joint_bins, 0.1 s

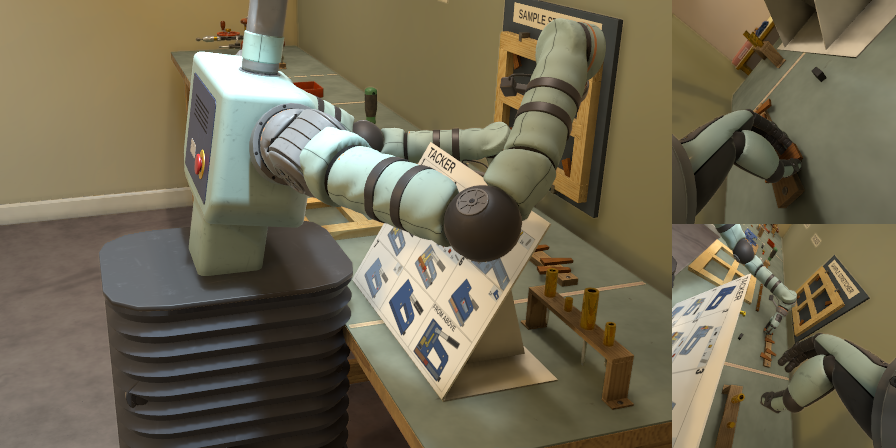R joints 49 77 -2 112 143 -109 22, 432 -281 323, 0 0 -100, 50 87 0, 42, tips 13 12 104, 18 66 105, 3 67 105. L joints 62 23 -29 56 106 -95 -38, 586 78 25, -1 -3 -100, 2 100 -3, 16, tips 13 -25 104, 17 -54 105, 3 -53 105. Torso joints 212. Base. Camera -225 -1325 693, 27 89 -37, 96 -30 0

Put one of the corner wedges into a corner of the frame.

128 128 128 128 128 128 128 131 128 128 128 128 128 128 128 128 128 130 127 128 124 131 125 129 6 128 128 128 128 128 128 128 128 128 128 128 128 128
